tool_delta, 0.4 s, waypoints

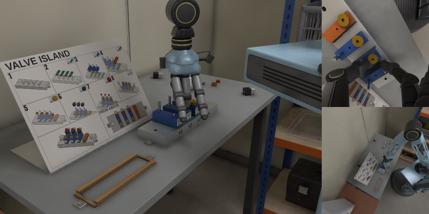R 60 371 900, 1 100 0, 22 0 -97, 24, tips 0 -25 176, 30 125 157, 0 22 178, -30 124 157. Base. Camera 460, 0 39 92, 100 1 0

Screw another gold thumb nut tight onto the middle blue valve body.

R520494500500500496502t500500500i500499500m500501500r500500500 B500500500
